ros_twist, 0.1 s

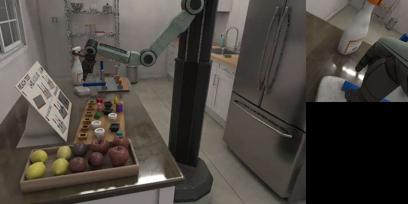R 328 -629 1016, 11 -15 -98, -80 -60 0, 30, tips 20 22 148, 20 90 150, 8 52 89, -14 48 80. Base. Camera 1481 362 1462, -85 -36 -39, -40 91 4

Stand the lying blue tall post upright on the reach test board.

twist: {linear: {x: 0.003, y: 0.002, z: -0.024}, angular: {x: 0.00, y: 0.00, z: 0.00}}
gripper: {position: 0.030}
thumb: {thumb_x: 0.000, thumb_y: 0.000, thumb_z: 0.000}
index: {index_x: 0.000, index_y: 0.000, index_z: 0.000}
middle: {middle_x: 0.000, middle_y: 0.000, middle_z: 0.000}
ring: {ring_x: 0.000, ring_y: 0.000, ring_z: 0.000}
cmd_vel: {linear: {x: 0.000, y: 0.000}, angular: {z: 0.00}}
